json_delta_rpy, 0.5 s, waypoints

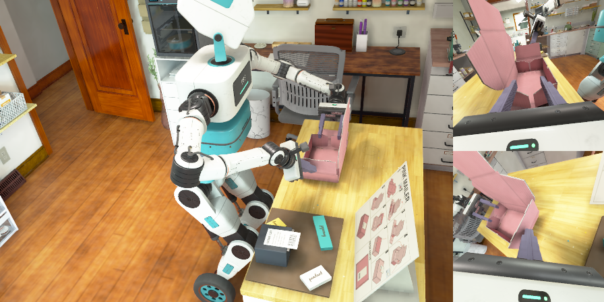R 425 -143 877, 37 64 -67, 29 -77 -57, 0. L 449 119 856, 1 -97 -24, -100 -1 -1, 64. Base. Camera 641 -1372 1846, -33 75 -57, 94 33 -11

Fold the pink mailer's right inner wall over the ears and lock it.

{"right": {"position": {"x": -7.4, "y": 55.9, "z": -16.0}, "rotation": {"roll": -2.7, "pitch": 0.5, "yaw": -1.2}, "grip": 0.38}, "left": {"position": {"x": -2.6, "y": 0.1, "z": -12.4}, "rotation": {"roll": 1.0, "pitch": 0.6, "yaw": -0.2}, "grip": 0.51}, "base": {"forward": -0.1, "left": 0.0, "turn_left": 0.0}}
